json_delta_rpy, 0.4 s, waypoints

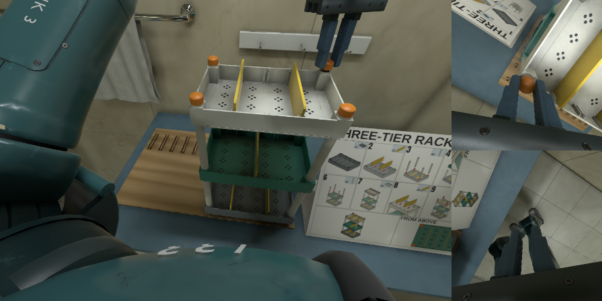R 330 -280 253, 1 1 -100, -43 -90 -1, 14. L 517 50 400, -9 -8 -99, -65 76 0, 19. Base. Head 29 47. Camera 99 38 553, 60 33 -73, 48 -88 0

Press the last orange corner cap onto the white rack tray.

{"right": {"position": {"x": 0.0, "y": -0.1, "z": 0.1}}, "left": {"position": {"x": -0.4, "y": -0.4, "z": -13.1}, "rotation": {"roll": 0.1, "pitch": 0.0, "yaw": 0.0}, "grip": 0.00}, "head": {"pan": -0.1, "tilt": 0.0}}
